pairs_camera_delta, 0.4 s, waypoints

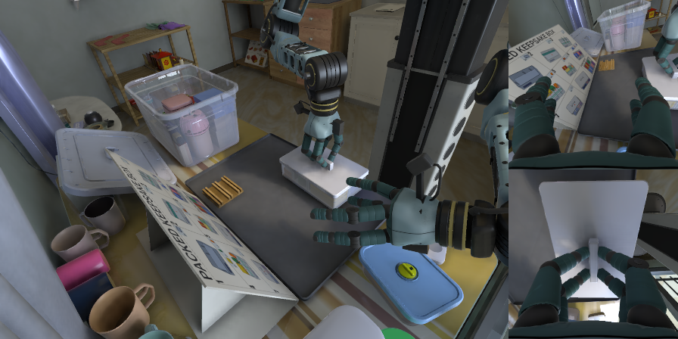R 171 -30 681, 12 76 63, 80 -46 40, 6, tips 19 -11 130, 19 12 131, -19 12 130, -19 -11 130. L 138 60 432, -76 -6 65, 63 -32 71, 112, tips 19 66 131, 19 -66 131, -19 -66 131, -19 66 131. Base. Camera 513, -12 -77 -63

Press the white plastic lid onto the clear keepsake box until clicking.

R: position x=+0 y=-5 z=-3 rotation rx=-0.2 ry=+0.0 rz=+0.1 grip=-6 thumb thumb_x=+0 thumb_y=+20 thumb_z=-10 index index_x=+0 index_y=-31 index_z=-19 middle middle_x=+0 middle_y=-30 middle_z=-18 ring ring_x=+0 ring_y=+29 ring_z=-18 | L: position x=+0 y=-1 z=+0 rotation rx=+0.0 ry=-0.1 rz=+0.1 | base forward=+0 left=+0 turn_left=+0.0
